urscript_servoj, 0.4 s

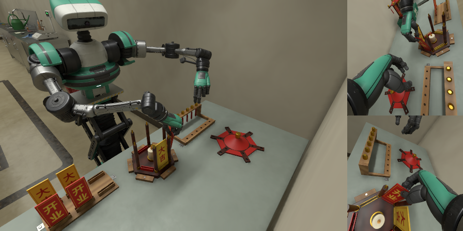R joints 72 13 -65 62 82 -66 -21, 564 51 163, -12 3 -99, 44 90 -3, 0, tips 15 40 123, 23 52 125, 6 51 125, -10 43 56, -22 42 51. L joints 75 62 -64 87 101 -69 -34, 536 272 242, 0 0 -100, -58 81 0, 34, tips 15 -22 124, 24 -71 125, 6 -71 126, -10 -40 66, -21 -39 59. Torso joints 347. Base. Camera 1018 -415 689, -57 61 -55, 73 68 -1
servoj([1.2511, 0.2250, -1.1430, 1.0858, 1.4228, -1.1517, -0.3662]) # right
rq_move(255) # right
set_thumb([0.015, 0.040, 0.123]) # right
set_index([0.023, 0.052, 0.125]) # right
set_middle([0.006, 0.051, 0.125]) # right
set_ring([-0.010, 0.043, 0.056]) # right
set_little([-0.022, 0.042, 0.051]) # right
servoj([1.3080, 1.0783, -1.1245, 1.5239, 1.7687, -1.1967, -0.5855]) # left
rq_move(166) # left
set_thumb([0.015, -0.022, 0.124]) # left
set_index([0.024, -0.071, 0.125]) # left
set_middle([0.006, -0.071, 0.126]) # left
set_ring([-0.010, -0.040, 0.066]) # left
set_little([-0.021, -0.039, 0.059]) # left
set_torso([0.347])
set_base([0.000, 0.000, 0.0000])

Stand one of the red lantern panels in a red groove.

servoj([1.1894, 0.3191, -1.1289, 1.2382, 1.3958, -1.0740, -0.3472]) # right
rq_move(254) # right
set_thumb([0.017, 0.081, 0.098]) # right
set_index([0.018, 0.031, 0.113]) # right
set_middle([0.004, 0.028, 0.109]) # right
set_little([-0.021, 0.041, 0.051]) # right
servoj([1.3081, 1.0786, -1.1245, 1.5247, 1.7685, -1.1966, -0.5849]) # left
set_index([0.024, -0.071, 0.126]) # left
set_ring([-0.010, -0.040, 0.065]) # left
set_little([-0.022, -0.040, 0.059]) # left
set_base([0.000, 0.000, 0.0003])
